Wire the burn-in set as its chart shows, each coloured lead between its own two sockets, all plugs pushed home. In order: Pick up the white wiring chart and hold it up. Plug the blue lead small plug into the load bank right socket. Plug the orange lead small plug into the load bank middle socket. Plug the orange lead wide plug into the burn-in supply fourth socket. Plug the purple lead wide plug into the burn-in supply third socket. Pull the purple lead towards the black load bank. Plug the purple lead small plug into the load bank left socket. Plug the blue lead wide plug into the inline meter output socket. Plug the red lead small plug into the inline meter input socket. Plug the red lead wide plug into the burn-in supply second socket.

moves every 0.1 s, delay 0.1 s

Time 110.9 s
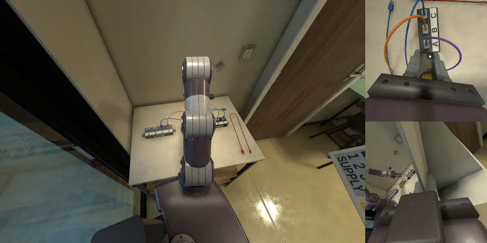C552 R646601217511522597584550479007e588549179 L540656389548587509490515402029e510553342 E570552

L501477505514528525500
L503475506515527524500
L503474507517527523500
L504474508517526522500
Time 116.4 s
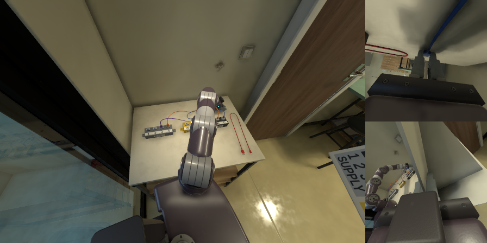C552 R646601217511522597584550479007e587549179 L583680425570570510486500599014e528603362 E570552

L498480502503500501500
L498469504508502502500
L498463504513503503500
L497461505517504505500
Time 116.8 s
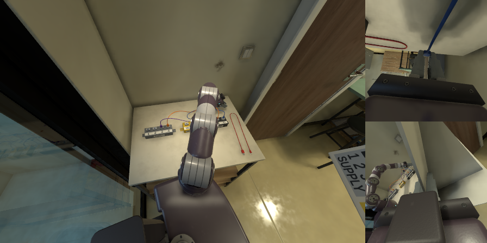C552 R646601216511522597584550479007e587549179 L582670427569571516487490599014e528595361 E570552

L496460505520505507500
L497459506522505509500
L497460506523505510500
L496461506522505510500
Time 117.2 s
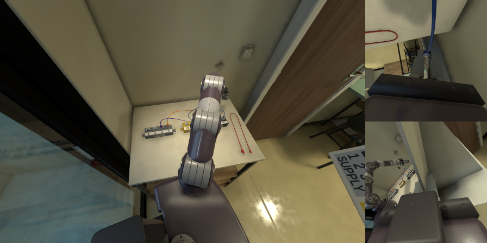C552 R646601216511522597584550479007e587549179 L581653430562570534497459591014e529577355 E570552

L494462504521504511500
L488469496518503513500
L481477486513503515500
L473486476509502517500
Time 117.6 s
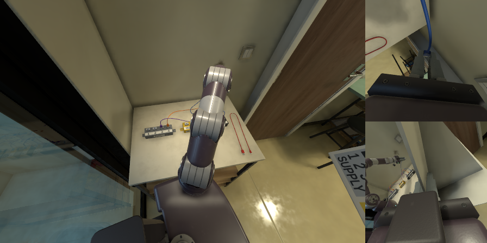C552 R646601216511522597584550479007e587549179 L577638430552568552512434575014e529563345 E570552

L467494468506502518500
L465498464505503518500
L464500463505503518500
L463501462505503518500
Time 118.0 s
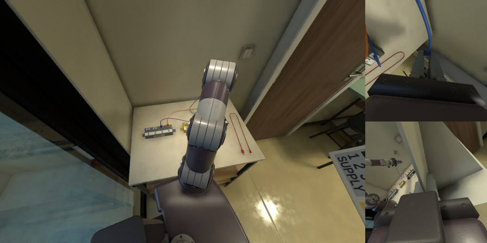C552 R646601217511522597584550479007e587549180 L563635417535574558533432566014e526551333 E570552

L462500462505503518500
L462500462505503519500
L463500463506504519500
L463500464506504518500
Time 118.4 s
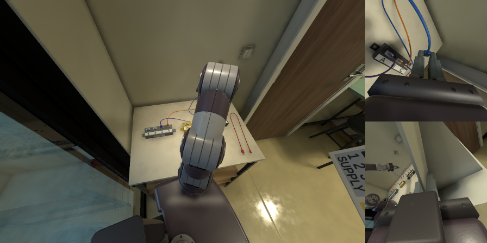C552 R646601217511522597584550479007e587549180 L546634401517575564554439557014e521545317 E570552

Re501502499 L463500464505504518500e491489472
Re501503499 L466503468504505519500e495487484
Re501503499 L471508476503506519500e499490495
Re500503499 L477516485502506519500e504498509
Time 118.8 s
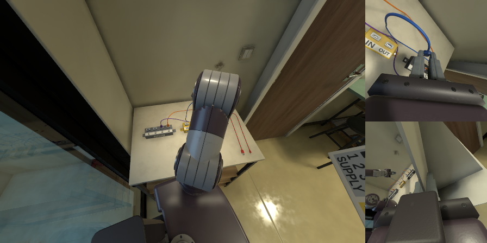C552 R646602217511522597584550480007e587550180 L532635386502572569574452547014e517542304 E570552

L482523493502507519500
L486527498501509519500
L488528500501509519500
L489528500501509519500
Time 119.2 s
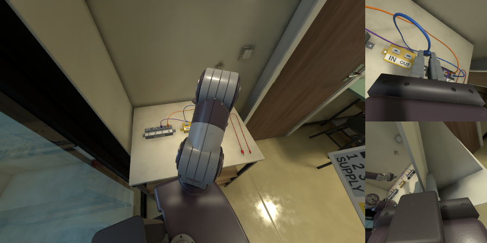C552 R646602217511522597584550479007e587551180 L524646383490569572590476536014e519544309 E570552

L489528500501510518500
L489527500501510516500
L490526500501508514500
L492522499500506511500e505521515
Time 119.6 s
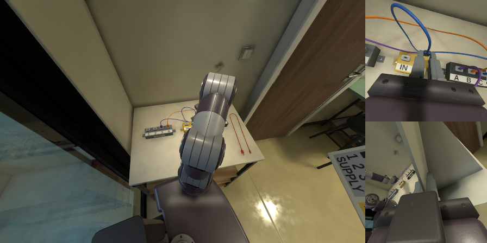C552 R646602217511522597584550479007e587551180 L519658383482564575597501523014e523554320 E570552

Re501498499 L494517499500504507500e501518505
L496509499500501503500
hold
hold
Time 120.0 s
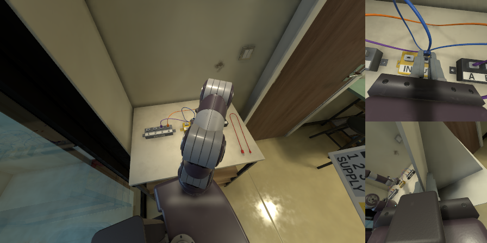C552 R646601217511522597584550479007e587550180 L518664383479562575598511518014e524561324 E570552

hold
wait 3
L499500501
hold
hold
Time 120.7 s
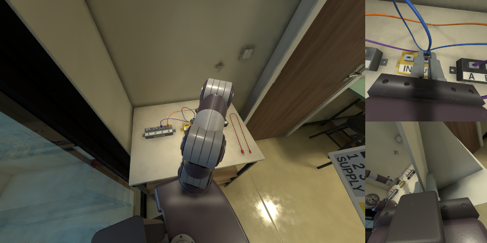C552 R646601217511522597584550479007e587550180 L518664383479562575598510518014e524561325 E570552

hold
L499500498
L498501497
L498502496501500500500
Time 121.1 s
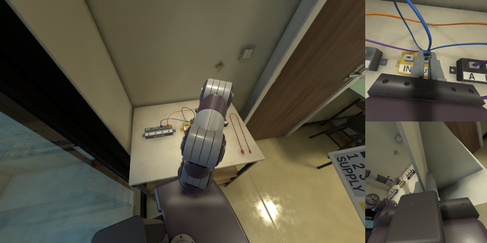C552 R646601217511522597584550479007e587550180 L518665383479562575598510518014e524561325 E570552

L498503496501499500500e501505498
Re500502500 L499504498e500506496
Re501500499 L499504500e499506497
Re502499499 L499505500e499506499
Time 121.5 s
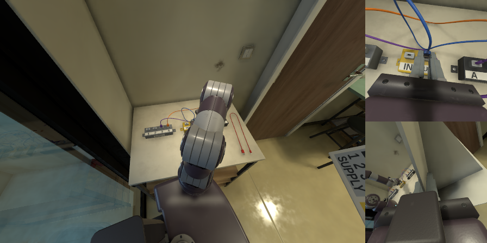C552 R646600217511522597584550479007e587549180 L517665382478562576598510519014e525562324 E570552

L499499500
hold
hold
L499500500
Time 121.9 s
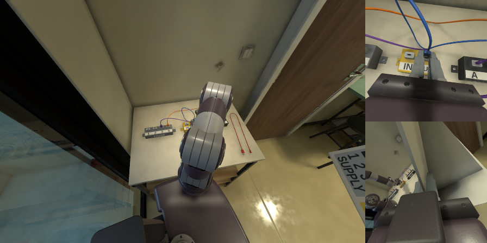C552 R646601217511522597584550479007e587549180 L517666382479562576598510519014e524563323 E570552

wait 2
L499500499
L499501498
L500502497
L500502497e500501496
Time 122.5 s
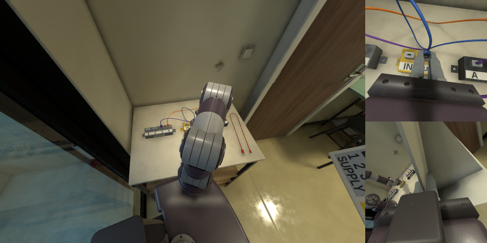C552 R646601217511522597584550479007e587549180 L517666382478561576598510519014e524563323 E570552

Re499502500 L500502497e499501495
L500502496
L501501498497500499500
L503501499494500498500
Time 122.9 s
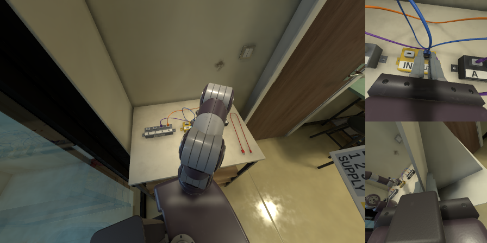C552 R646600217511522597584550479007e587549180 L518665381478561577598510520014e525563322 E570552

L503501501493500495500
L501501502493500493500
L500501502497501492500
L499502502500501493500e492499501
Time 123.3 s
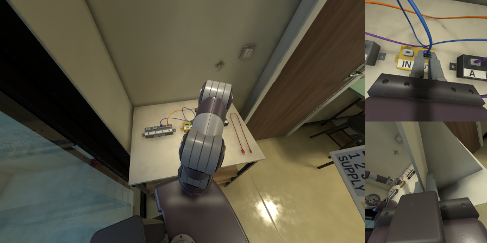C552 R646600217511522597584550479007e587549180 L519665382482569570598506519014e523560321 E570552

L498503501
L498504501
L498504501
hold
